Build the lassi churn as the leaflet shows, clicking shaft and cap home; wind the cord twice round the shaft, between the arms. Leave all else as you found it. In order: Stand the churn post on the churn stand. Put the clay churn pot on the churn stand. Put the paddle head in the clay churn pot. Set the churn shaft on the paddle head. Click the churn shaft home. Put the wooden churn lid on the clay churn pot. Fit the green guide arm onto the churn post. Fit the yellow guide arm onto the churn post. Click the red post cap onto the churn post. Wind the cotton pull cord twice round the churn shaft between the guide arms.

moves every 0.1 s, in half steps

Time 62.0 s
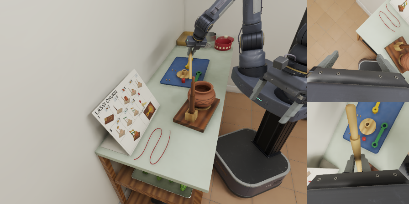C539 R545621513477587543597517518017e614524517 L577602357467594489470500595110e669527384

R525446409537486502500
R525454407537486502500
R527462408537484502500
R527472410535484501500
R527480410535486501500
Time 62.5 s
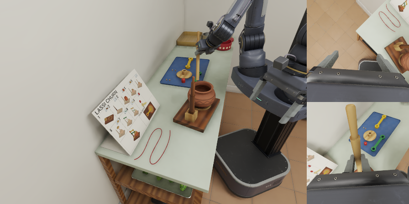C539 R551611489468568566593509536017e616524495 L577602356467594489470500595110e669527384

R524488413535486501500
R523494417533486501500
R519498432527488499500
R513500452518492501500
R508502477508496500500
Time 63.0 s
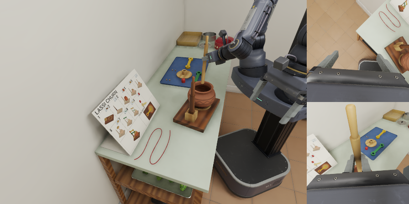C539 R556610470460550577589500546017e619531472 L577602356467594489470500595110e669527384

hold
hold
hold
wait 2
R501498504
R498498506
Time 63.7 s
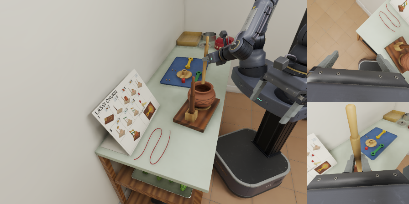C539 R556610470460550577589500546017e620531471 L577602356467594489470500595110e669527384

hold
hold
hold
R503520503
R503544505
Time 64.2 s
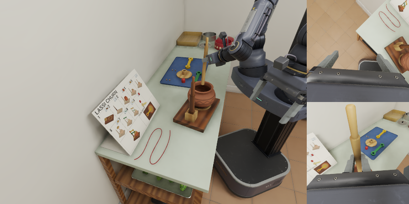C539 R556612471460550577589500546017e619531470 L577602356467594489470500595110e669527384

R501566504
R501580502
R502584501
R503576503
R503558503
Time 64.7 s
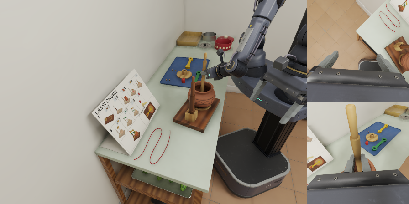C539 R556631471460550577589500546017e615540457 L577602356467594489470500595110e669527384

R501542502
R501534502
R501530502
R501528502
R501526502
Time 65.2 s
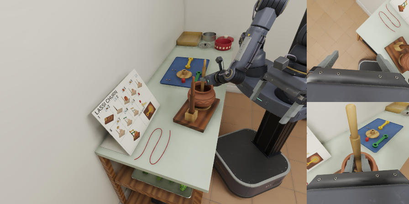C539 R556642471460550577589500546017e613546451 L577602356467594489470500595110e669527384

R501516502
hold
hold
R499500502500500500528
R499498502
hold
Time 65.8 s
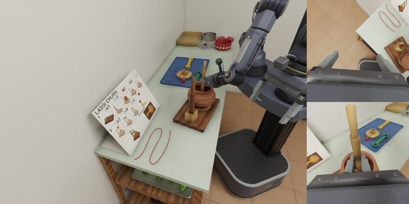C539 R556643471460550577589500546017e612547450 L577602356467594489470500595110e669527384

R501496502
hold
R502494499
R510490486
R518480472498502499500
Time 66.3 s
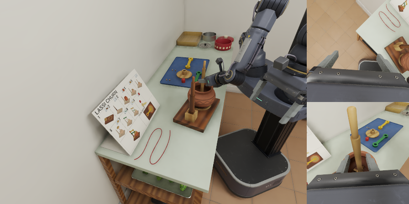C539 R556642470460550577589500546045e613547450 L577602356467594489470500595110e669527384

R522464467492502498500
R519448470485504496500
R510438486475506491500
R501436504468508489500
R496436515466508489500
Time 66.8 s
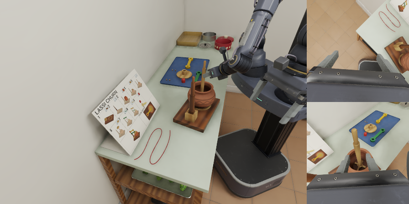C539 R560629464467564569591502542045e615535465 L577602356467594489470500595110e669527384

R496438515466508487500
R496444514468508487500
R497450512466508489500
R497456512466508489500
R497464512468506489500
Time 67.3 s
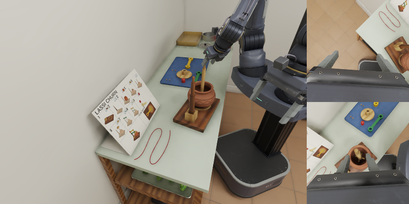C539 R558615467479586547594503535045e614525491 L577602356467594489470500595110e669527384

R495470511466508489500
R497476510466508487500
R497482510466508487500
R497488510468506489500
R497490510468508489500
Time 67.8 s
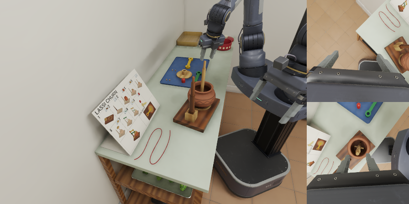C539 R557609469492598520596502528045e614523509 L577602356467594489470500595110e669527384

R497494510468508487500
R498512508474506491500
R498532506483504495500
R501550502492502498500
R502556501
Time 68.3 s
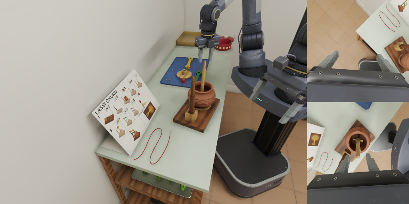C539 R556615470500600500597500523045e613524514 L577602356467594489470500595110e669527384

R502552501
R501544502500500500500
R503526503
hold
hold
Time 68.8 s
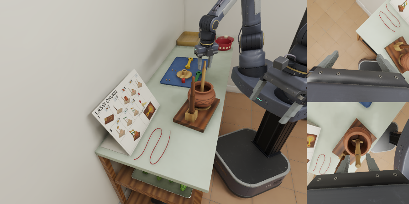C539 R556624470500600500597500523045e610524510 L577602356467594489470500595110e669527384

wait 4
R502498501
hold
hold
R501500502500500500460
R501500502500500500460
R501500502500500500460
hold
hold
R503500503500500500466
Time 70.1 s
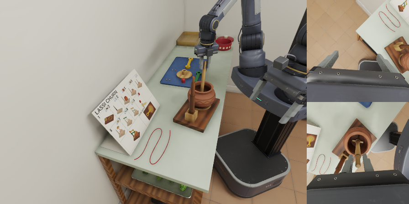C539 R556624470500600500597500523027e610524510 L577602356467594489470500595110e669527384

hold
R502500501
R502508501
R502518501
R501526502
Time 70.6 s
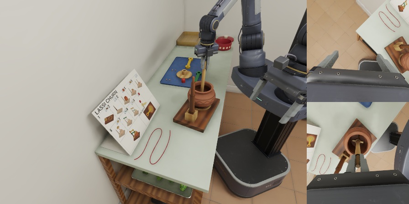C539 R556624470500600500597500523011e610524510 L577602356467594489470500595110e669526384

R503534503
R503542505
R503546505
R498500501500500500500 L498500501
hold
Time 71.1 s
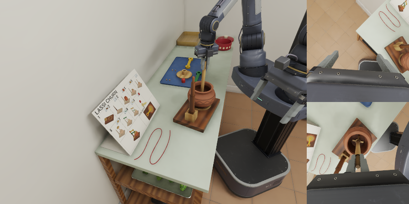C539 R556625470500600500597500523011e609525510 L578603356467594489470500595110e669527384

R498502501
hold
hold
R505486504
R507474506
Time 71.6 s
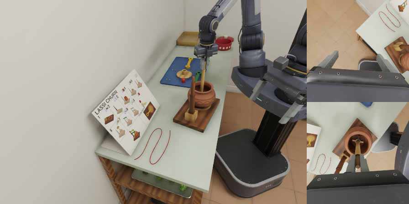C539 R556624470500600500597500523011e610525510 L577602356467594489470500595110e669527384

R505476505
hold
hold
R502498501
R502500501
R502506499
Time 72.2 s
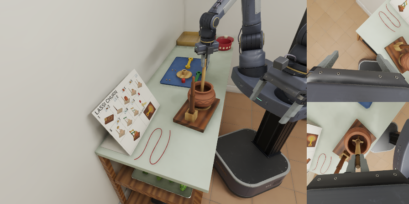C539 R556621471500600500597500523011e611524512 L577602356467594489470500595110e669527384

R501514498
R501516498
R500516500
hold
hold
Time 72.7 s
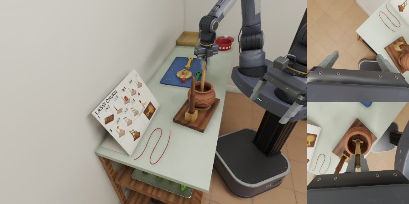C539 R556625470500600500597500523011e609525510 L577602356467594489470500595110e669527384

hold
R502502501500500500540
R502500501500500500540
R502498501500500500540
R503498503500500500540
R503496503500500500537
